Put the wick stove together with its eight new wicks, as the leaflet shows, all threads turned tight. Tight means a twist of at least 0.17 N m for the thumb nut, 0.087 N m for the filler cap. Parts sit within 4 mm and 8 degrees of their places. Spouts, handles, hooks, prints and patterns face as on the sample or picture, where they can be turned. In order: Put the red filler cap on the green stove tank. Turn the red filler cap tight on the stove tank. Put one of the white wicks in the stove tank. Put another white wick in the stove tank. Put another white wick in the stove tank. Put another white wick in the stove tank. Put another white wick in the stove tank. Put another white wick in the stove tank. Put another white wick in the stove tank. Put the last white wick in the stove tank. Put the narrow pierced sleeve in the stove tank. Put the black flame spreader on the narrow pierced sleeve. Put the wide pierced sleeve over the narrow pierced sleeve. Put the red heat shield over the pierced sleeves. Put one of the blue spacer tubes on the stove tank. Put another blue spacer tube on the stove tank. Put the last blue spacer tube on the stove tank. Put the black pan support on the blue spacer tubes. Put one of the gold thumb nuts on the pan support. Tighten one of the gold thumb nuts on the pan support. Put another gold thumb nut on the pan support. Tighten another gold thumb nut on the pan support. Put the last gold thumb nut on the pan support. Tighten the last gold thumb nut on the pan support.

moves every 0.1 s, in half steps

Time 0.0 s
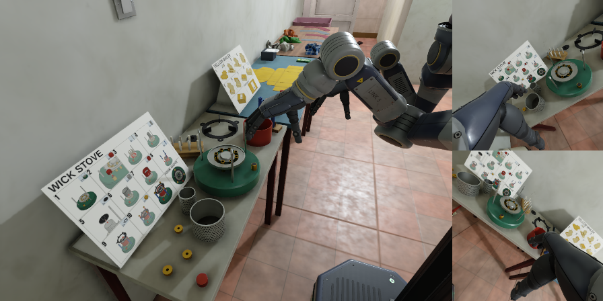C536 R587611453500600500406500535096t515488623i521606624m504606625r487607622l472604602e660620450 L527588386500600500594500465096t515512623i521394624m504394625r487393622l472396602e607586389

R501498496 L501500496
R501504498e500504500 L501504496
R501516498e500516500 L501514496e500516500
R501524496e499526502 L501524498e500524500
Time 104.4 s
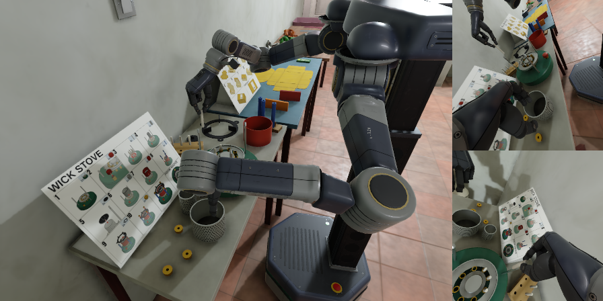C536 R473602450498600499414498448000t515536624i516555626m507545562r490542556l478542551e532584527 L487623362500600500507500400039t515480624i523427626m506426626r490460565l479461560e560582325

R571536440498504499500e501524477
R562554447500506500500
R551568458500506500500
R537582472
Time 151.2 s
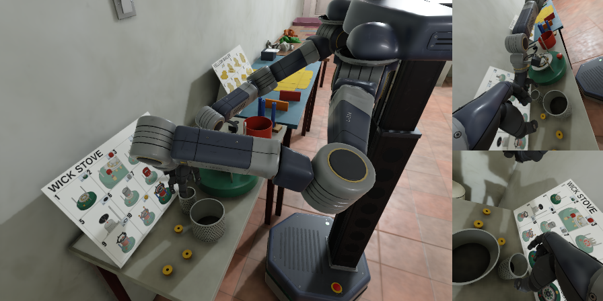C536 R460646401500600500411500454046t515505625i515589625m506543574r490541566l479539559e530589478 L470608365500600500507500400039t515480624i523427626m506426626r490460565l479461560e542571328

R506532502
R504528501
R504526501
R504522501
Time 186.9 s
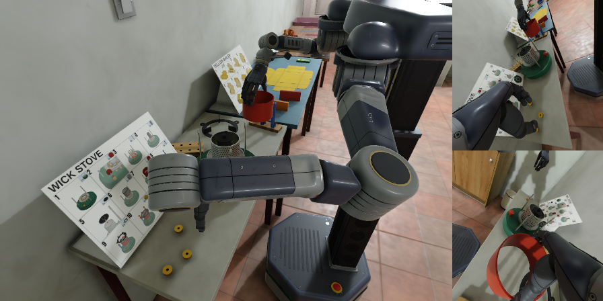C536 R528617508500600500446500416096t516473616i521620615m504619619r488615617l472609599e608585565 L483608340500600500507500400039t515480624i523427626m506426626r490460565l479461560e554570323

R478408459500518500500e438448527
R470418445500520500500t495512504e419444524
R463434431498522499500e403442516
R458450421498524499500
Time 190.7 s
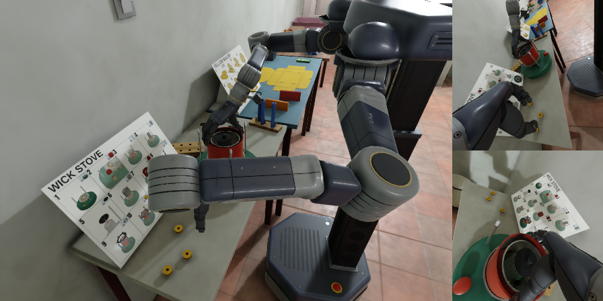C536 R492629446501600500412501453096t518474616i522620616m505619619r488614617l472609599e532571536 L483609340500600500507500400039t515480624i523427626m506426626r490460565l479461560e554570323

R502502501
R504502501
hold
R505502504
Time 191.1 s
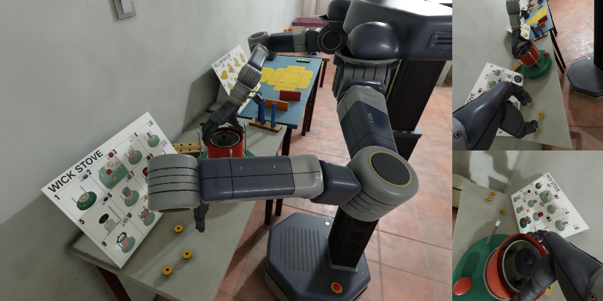C536 R493629446500600500411500453096t517474616i522620616m505619619r488614617l472609599e532571536 L482608340500600500507500400039t515480624i523427626m506426626r490460565l479461560e554570323

hold
R504502506
R502502507
R500502506
Ri498479507
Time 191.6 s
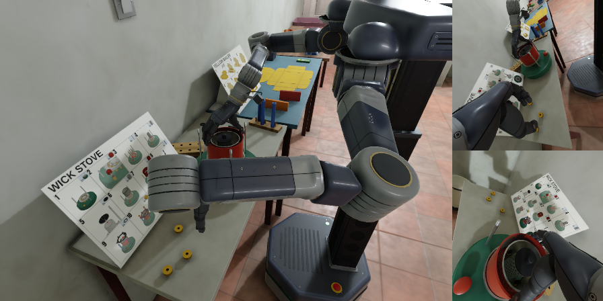C536 R493629446500600500412500453096t517474616i522620616m505619619r488614617l472609599e533571536 L483608339500600500507500400039t515480624i523427626m506426626r490460565l479461560e555570323

R499502504
hold
R501502503
hold
R503504503
R503506503
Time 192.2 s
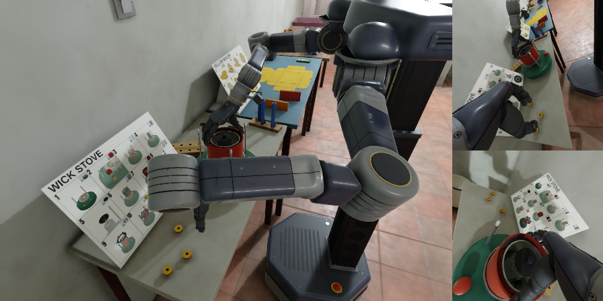C536 R492629446500600500412500453096t517474616i522620616m505619619r488614617l472609599e532571536 L482608340500600500507500400039t515480624i523427626m506426626r490460565l479461560e554570323

hold
Ri498478508
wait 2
R501484503
R501466503
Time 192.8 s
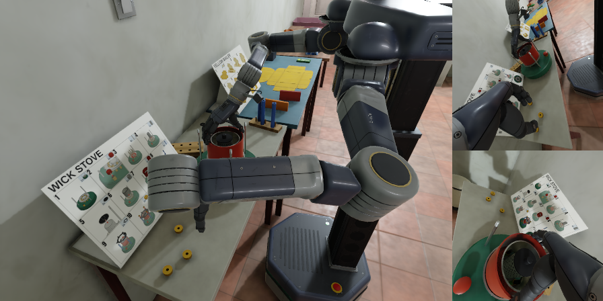C536 R492627446500600500411500453096t517474616i522620616m505619619r488614617l472609599e532571536 L482609340500600500507500400039t515480624i523427626m506426626r490460565l479461560e554570323

R503470503
hold
R504496501
hold
hold
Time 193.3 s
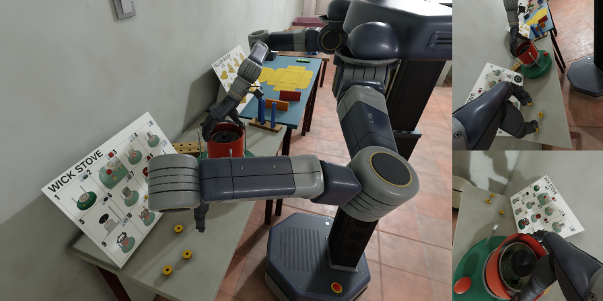C536 R493625446500600500412500453096t517474616i522620616m505619619r488614617l472609599e532569537 L482608340500600500507500400039t515480624i523427626m506426626r490460565l479461560e555570323

hold
R501476503498500499500e499482504
R501458503
R502462501498500499500
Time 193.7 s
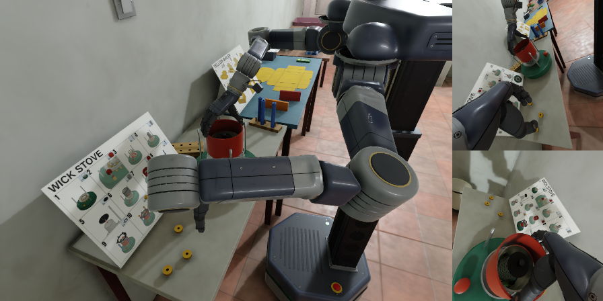C536 R492620446501600499411500454096t517474616i522620616m505619619r488614617l472609599e532566537 L482609340500600500507500400039t515480624i523427626m506426626r490460565l479461560e555570323

R504480501496500499500
R504518501
R502552501
R502552501e503528497
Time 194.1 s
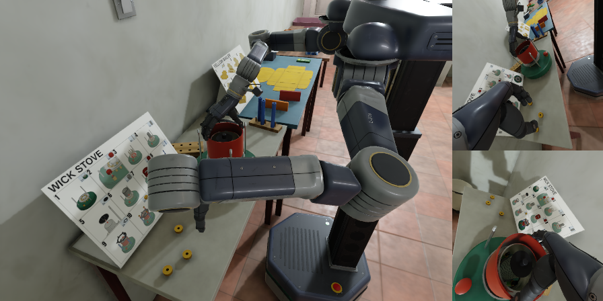C536 R492624446501600498411500454096t517474616i522620616m505619619r488614617l472609599e533569537 L482608340500600500507500400039t515480624i523427626m506426626r490460565l479461560e555570323

R501534503e501514496
R504522501e501510498
R504514501
R504506501
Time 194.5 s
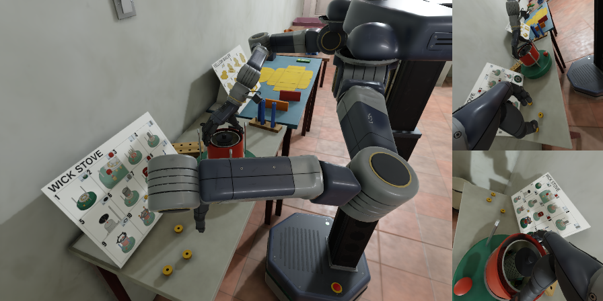C536 R492630446501600498412500453096t517474616i522620616m505619619r488614617l472609599e533572537 L482609340500600500507500400039t515480624i523427626m506426626r490460565l479461560e555570323

hold
R501500503
hold
Rt496510504i498483506m501487503r501493502
Rt499503501i499494502m500496501r500498501
Rt499499499i500501499m500501499r500501500l500501499
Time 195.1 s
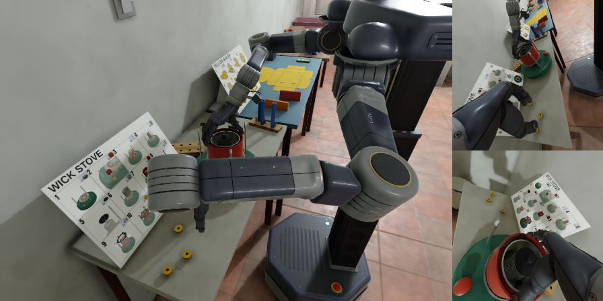C536 R492630446501600498411500454096t518474616i522622614m505620619r488616617l472609599e533572537 L482609340500600500507500400039t515480624i523427626m506426626r490460565l479461560e555570323

Rt499498499i500502499m500502499r500502499l500502498
Rt499496497i500502498m500502498r500502498l500504497
Rt498496496i500503497m500503497r500503497l500505497
R504498501t497493492i499508492m500509491r500511491l499510491
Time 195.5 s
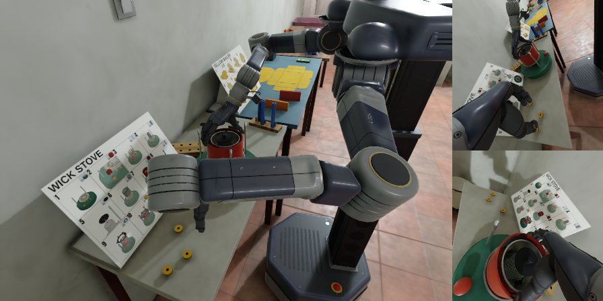C536 R492630446502600498411500454096t516468612i522625611m505624615r488619614l472615594e533572537 L482609340500600500507500400039t515480624i523427626m506426626r490460565l479461560e555570323

Rt499495494i499505495m500507492r500511491l499508492
Ri499502498m500504496
Ri500499501l499504495
Rm499500500l499504495
R502498501t500501501
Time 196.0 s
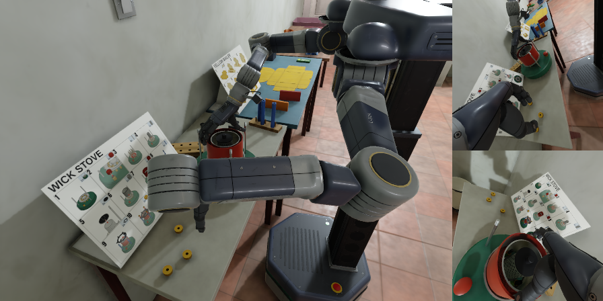C536 R492630446501600498411500454096t515464607i521628608m504629609r488629606l471621588e533572537 L482608340500600500507500400039t515480624i523427626m506426626r490460565l479461560e555570323

R502494501
R502478501
R504462501
R504456501502500501500
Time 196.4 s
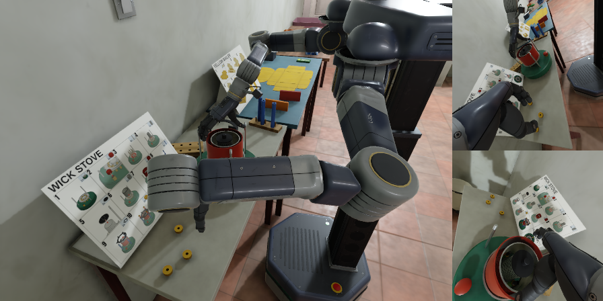C536 R492625446501600498411500454096t515465608i521628608m504629609r488629606l470622587e533570537 L482609340500600500507500400039t515480624i523427626m506426626r490460565l479461560e555570323

R504460501505500504500e491470494
R502476501
hold
hold
hold
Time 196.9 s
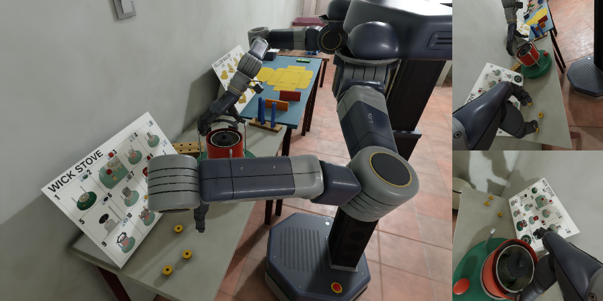C536 R492620446500600500411500454096t515465608i521628608m504629609r488629606l470622587e532566537 L482609340500600500507500400039t515480624i523427626m506426626r490460565l479461560e555570323

Ri500499501m500499500
Rt500504504i501494506m501496503r499491504l499501499
Rt502511510i502488511m502490509r499455509l501481514
Rt501517513i502482513m502483513r501421486l505443516
Rt501518511i501483510m502482512r503428463l509422487
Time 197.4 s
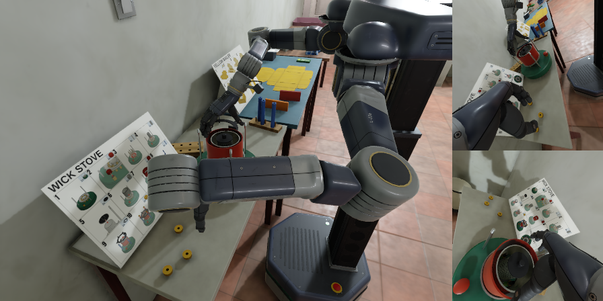C536 R492620446500600500411500454096t517475617i523617619m505619618r488579613l472597603e532566537 L482609340500600500507500400039t515480624i523427626m506426626r490460565l479461560e555570323

Rt501512505m501487507r502461457l507442458
Rt499506502l504477463
Rl501497481
Rl500500495
